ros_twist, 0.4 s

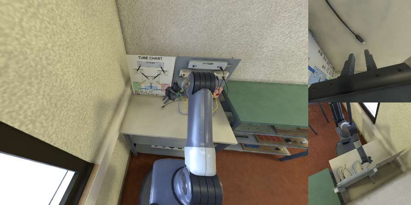R 613 138 837, -9 47 -88, -93 -36 -9, 27. Camera 20 162 1486, 66 7 -75, 11 -99 0

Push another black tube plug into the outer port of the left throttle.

twist: {linear: {x: 0.001, y: -0.001, z: -0.012}, angular: {x: 0.07, y: 0.02, z: 0.21}}
gripper: {position: 0.027}
